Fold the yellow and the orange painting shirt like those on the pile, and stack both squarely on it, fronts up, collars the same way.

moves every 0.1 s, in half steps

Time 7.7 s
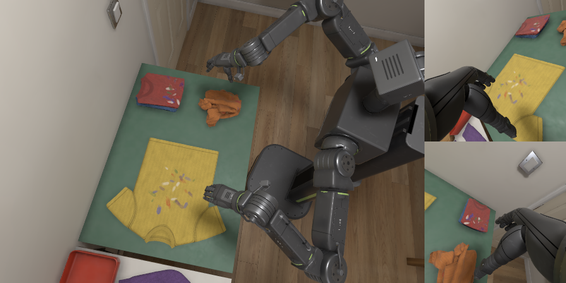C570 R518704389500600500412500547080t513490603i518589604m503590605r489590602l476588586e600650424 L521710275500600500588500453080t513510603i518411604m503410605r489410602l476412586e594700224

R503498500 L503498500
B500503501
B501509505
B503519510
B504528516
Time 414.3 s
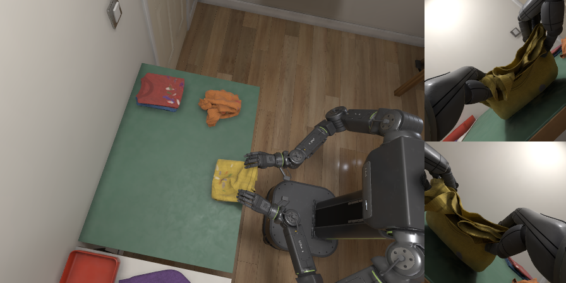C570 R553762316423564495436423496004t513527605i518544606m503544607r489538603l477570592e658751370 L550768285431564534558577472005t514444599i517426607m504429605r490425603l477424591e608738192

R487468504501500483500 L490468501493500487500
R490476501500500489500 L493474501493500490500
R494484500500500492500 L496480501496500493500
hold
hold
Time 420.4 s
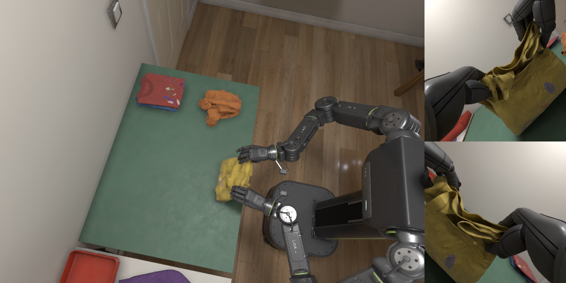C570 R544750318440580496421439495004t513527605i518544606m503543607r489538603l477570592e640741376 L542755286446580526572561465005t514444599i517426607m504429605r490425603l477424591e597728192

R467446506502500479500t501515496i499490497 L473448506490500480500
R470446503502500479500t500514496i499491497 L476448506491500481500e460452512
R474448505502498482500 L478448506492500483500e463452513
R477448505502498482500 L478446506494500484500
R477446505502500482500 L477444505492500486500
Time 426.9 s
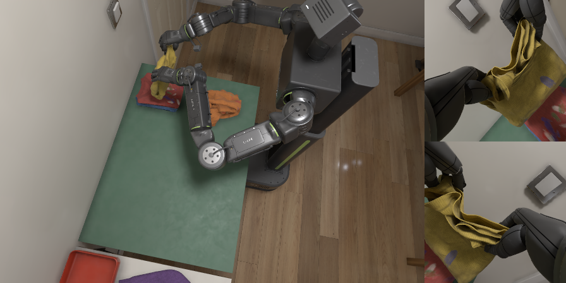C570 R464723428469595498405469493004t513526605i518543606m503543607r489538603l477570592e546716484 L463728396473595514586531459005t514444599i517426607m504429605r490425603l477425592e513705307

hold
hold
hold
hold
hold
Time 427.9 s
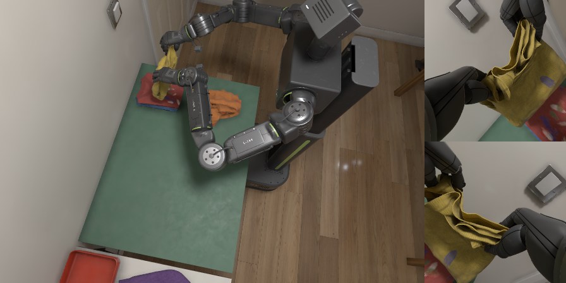C570 R466724427469595498405469493004t513526605i518543606m503543607r489538603l477570592e547715485 L465729396472595514586531459005t514444599i517426607m504429605r490425603l477425592e514706306

R543516493e514480528 L541516495
R543518493t501517494i498490496e514480528 L543520493
R538520495t501520493m501492496e513484523 L540524493
R533524494t501517494m501493496e512490519 L533524494
R524526497t501515495i500492497m500494497 L524526497
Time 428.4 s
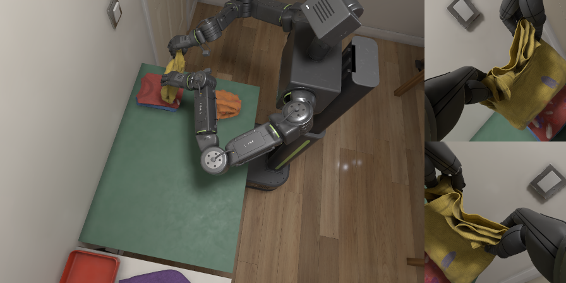C570 R473728426469595498405469493003t513527605i517543606m504542606r489538603l477570592e550711491 L473733395472595514586531459005t514444599i517426607m504429605r490425603l477425592e516709304

R517530498 L517530498499500499500
R511534500500500497500 L513534499
R508536500499500496500 L510536499497500497500
R506534500500500494500 L507532499499500496500
R506530500500500494500 L504528499497500494500
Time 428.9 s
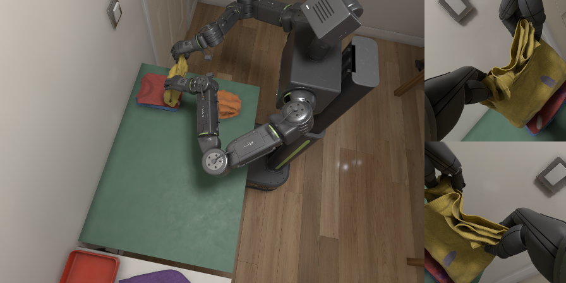C570 R476735426471596498405471494004t513526605i518543606m502542606r489538603l477570592e552714491 L475740394474596513586529458005t514444599i517426607m504429605r490425603l477425592e518712304

R500524500500500494500 L497522500
R491518502500500494500 L490516501497500497500
R479512503500500494500 L480510505499500496500
R469508504500500494500 L470508506497500494500
R463506507500500494500 L463506507497500494500
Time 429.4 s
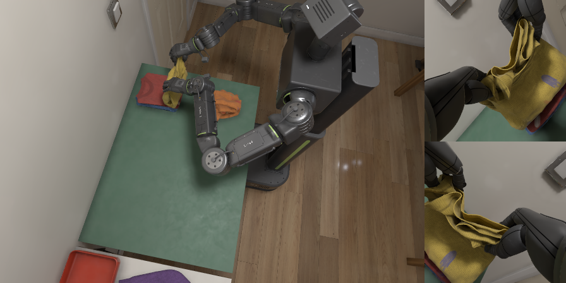C570 R473739426475597498403475493004t513526605i518543606m502542606r489538603l477570592e551715490 L473744395478597511587525458005t514444599i517426607m504429605r490425603l477425592e517713305

R459506508500500494500 L457506507497500494500
R459506508502500496500 L459506508497500494500
R460508507502500496500 L460506507497500494500e486488521
R462512505500500494500t501517494i499490496m501494497 L464510506496500496500
R464516506500500494500t501516495i499491496 L467512506496500496500
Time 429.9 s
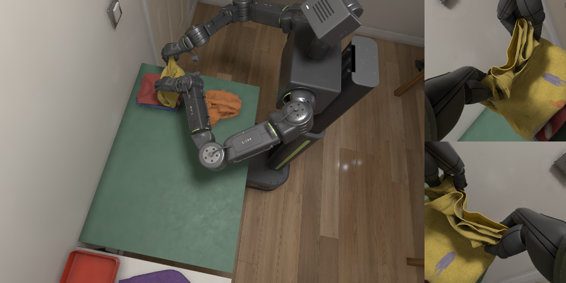C570 R464741428479598498402479493004t513526605i518543606m502542606r489538603l477570592e547714486 L464746396482598509588520457005t514444599i517426607m504429605r490425603l477425592e515711309

R464522506502500493500i499491497 L469518504497500494500
R464524506502500493500t501515495i499492497 L470520503497500494500
R466524504502500493500 L473522503497500494500
R470524503500500494500t501518494i499491496 L474520502
R477520502t501520494i498489496m501493497 L480516502497500497500
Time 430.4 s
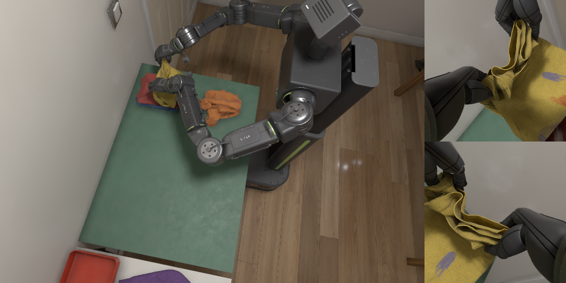C570 R456747429485599499401485493004t513526605i518543606m502542606r489538603l477570592e543714481 L457750397486599507589515457005t514444599i517426607m504429605r490425603l477425592e513711314

R486514502500500497500t501518494i498491496m501494497 L486510502
R493506501t500515495i499492497 L493504501499500499500
hold
hold
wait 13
R499502501 L500502500
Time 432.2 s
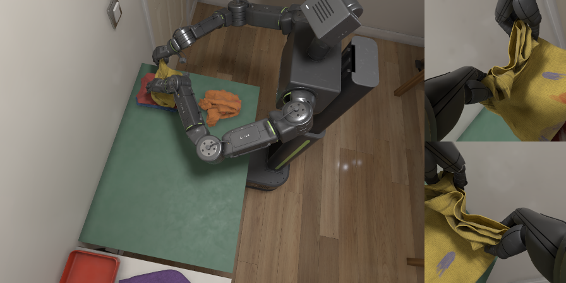C570 R454749429486599499401486493004t513526605i519543606m502542606r489538603l477570592e542714479 L455752397488599506589514456005t514444599i517426607m504429605r490425603l477425592e513711315

R496508501500500497500 L496506501500500497500
R489516502500500494500 L489514502499500496500
R483520502502500493500 L484518504496500493500
R477526502500500492500 L480524505495500491500
R474530502502500490500 L477526505495500491500
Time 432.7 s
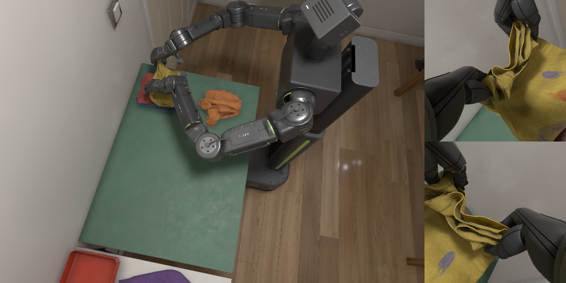C570 R451752430490599499401490493004t513526605i519543606m502542606r489538603l477570592e540714476 L452755398491600504589510456005t514444599i517426607m504429605r490425603l477425592e512712318

R476532503500500489500 L477526505495500491500
R479530503500500489500 L479526503496498490500
R480530502500500489500 L481526503496498490500
R480530502500500489500 L483526502495500488500
R480534502502500487500t500516496 L483528502493500490500
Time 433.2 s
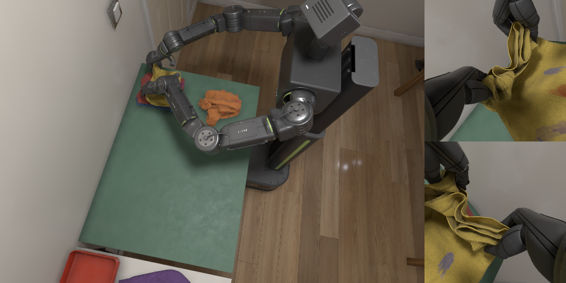C570 R446759430499600500400499493004t513526605i519543606m502542606r489538603l477570592e536714469 L448761399499600501590501456005t514444599i517426607m504429605r490425603l477425592e511712325

R480534502502500487500 L483528502492500488500
R483534502502500487500 L484528504493500487500
R486530502502500487500t501518494i498491496 L487524504495500488500
R489524502502502490500t500516495i498492497 L490518501495500491500
R493518501502502493500 L494512500497500494500
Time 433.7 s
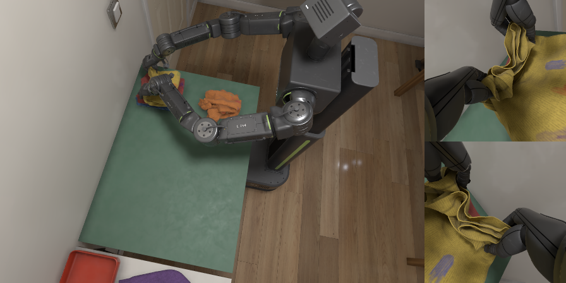C570 R442767431508600500401508493003t513526606i518543606m502542606r489538603l477570592e532712459 L444767399508600496590491456005t514444599i517425607m504429605r490425603l477425592e510712333

L497506500
L500502500
hold
hold
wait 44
R507500499 L507500499
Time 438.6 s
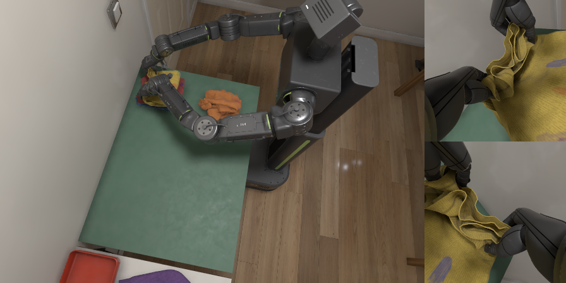C570 R441768431510600501401510494003t513526606i518543606m502542606r489538603l477570592e531712456 L444768399509599496589490456005t515444599i517425607m504429605r490425603l477425592e510712334

R513500499 L511500498
R519502497 L516502496
R523502495 L520504495e499500490
R523504495 L521504497
R520504495499500499500 L519502497i500505500
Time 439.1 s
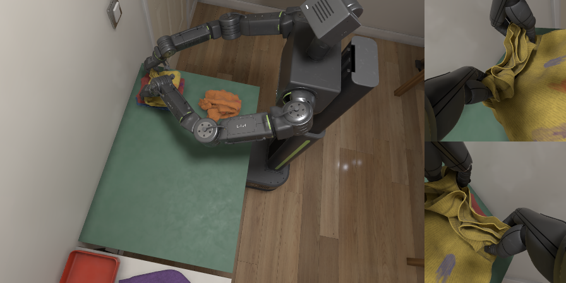C570 R444768430510600501401510494003t513526606i518543606m502542606r489538603l477570592e533714460 L446769399509599496589490456005t515444598i517425607m504429605r490425603l477425592e510713332

R514502498
hold
Lm500503499r500501500
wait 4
L504500499
hold
hold
hold
